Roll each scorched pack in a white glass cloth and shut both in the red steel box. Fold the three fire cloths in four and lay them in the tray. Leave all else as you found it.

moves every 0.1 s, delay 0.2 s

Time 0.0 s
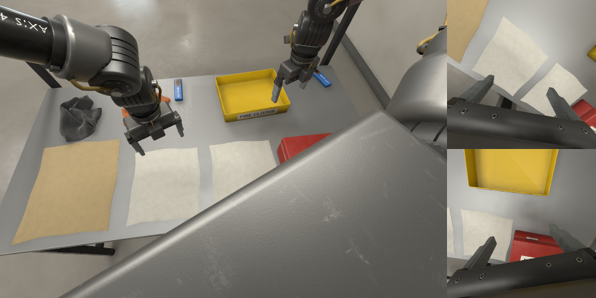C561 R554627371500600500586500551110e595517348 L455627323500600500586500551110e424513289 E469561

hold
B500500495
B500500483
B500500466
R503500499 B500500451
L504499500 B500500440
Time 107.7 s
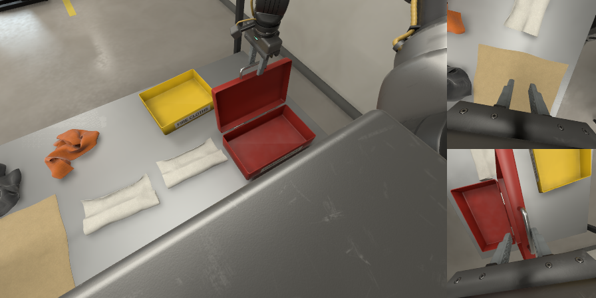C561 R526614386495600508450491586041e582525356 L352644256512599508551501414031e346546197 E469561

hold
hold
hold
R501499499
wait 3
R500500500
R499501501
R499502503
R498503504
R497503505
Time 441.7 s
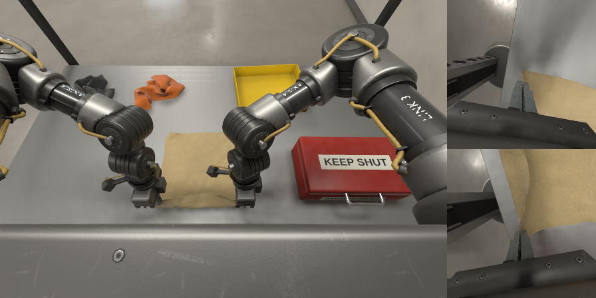C561 R513657286500599483500517599002e560566329 L449657286500598483500517598002e400565323 E500561

R500513494 L500513494
R500512496 L500511495
R500509498 L500508498
R500505499 L500506499
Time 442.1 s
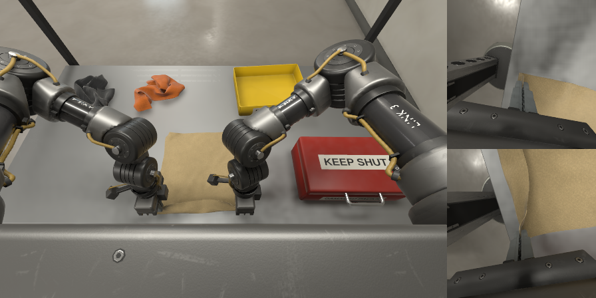C561 R513663283500598483500517598002e559572327 L449663284500598483500517598002e400571322 E500561

R500502499
hold
hold
hold
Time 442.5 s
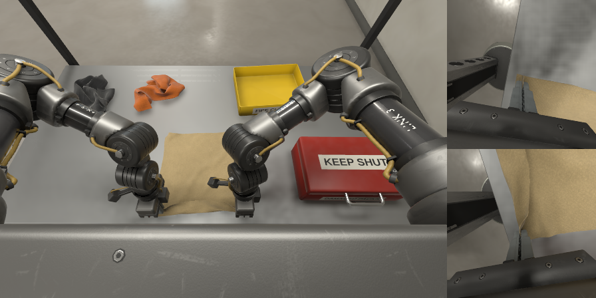C561 R513665283500599483500517599002e559573327 L449665283500598483500517598002e400572322 E500561

R500500500500500500510 L500500500500500500510
R500500500500501500504 L500500500500500500504
R500500500500501500507 L500500500500500500503
hold
hold
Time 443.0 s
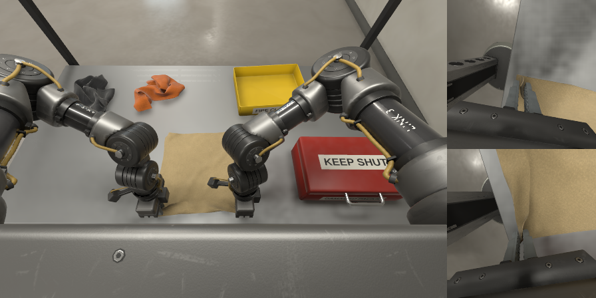C561 R513665283500599483500517599012e559573327 L449665283500598483500517598012e400572321 E500561

hold
R500500500500500500497
hold
hold
R500500500500500500506
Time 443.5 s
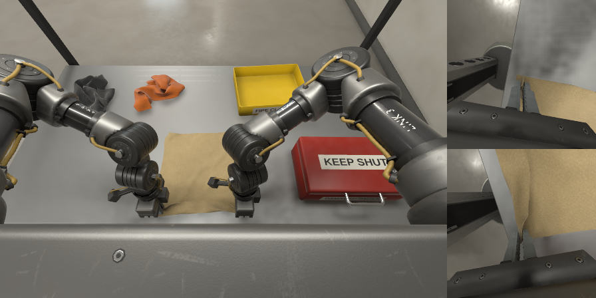C561 R513665283500599483500517599005e559573327 L449665283500598483500517598007e400572321 E500561

hold
hold
hold
hold
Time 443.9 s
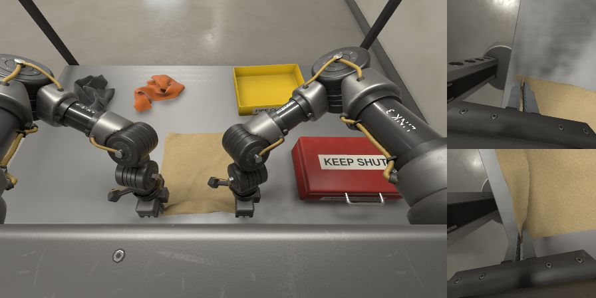C561 R513665283500598483500517598007e559573327 L449665283500598483500517598007e400572322 E500561

R500499500500500500507 L500500499500500500508
hold
R500500499
hold
R500500499500500500509 L500499499500500500508
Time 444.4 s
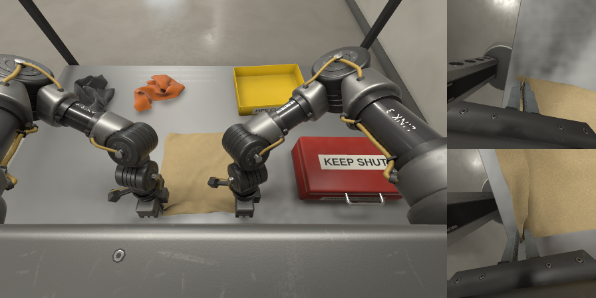C561 R513665283500598483500517598014e559573327 L449665283500598483500517598010e400572321 E500561

R500499499
R500498498500500500505 L500498498500500500506
R500497496499500500500 L500497496499500500500
R500493494498499500500 L500493494498500500500
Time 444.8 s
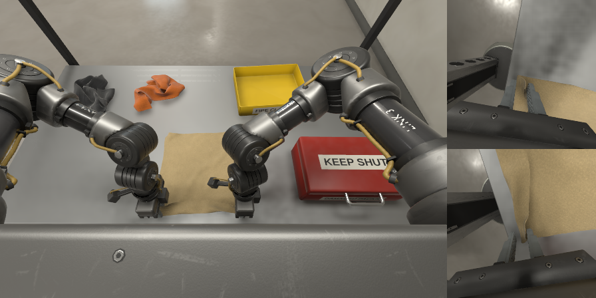C561 R513665283500598483500517598023e559573327 L449665283500598483500517598023e400572321 E500561

R501487491497499500500 L500488492497500500500e503489504
R500481494498500500504 L500481494498500500504
R500476501 L500475501500500500500
R499474511501500500503 L500473511502500500503
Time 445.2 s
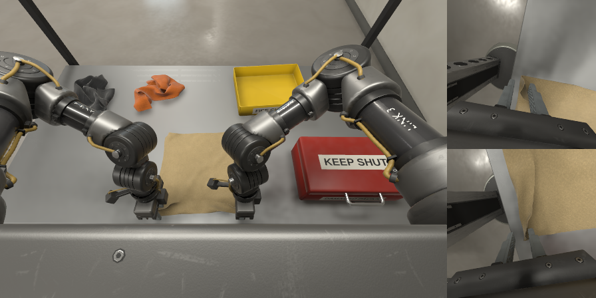C561 R513662280500598480500520598028e559572327 L449662281500598480500520598029e401570322 E500561

R499474519502500500500 L499474519502500500500
R499481526504500500504 L498481525503500500503
R500490531505500500500e506479503 L498490531505500500500
R500497537507500500500 L498497537506500500500
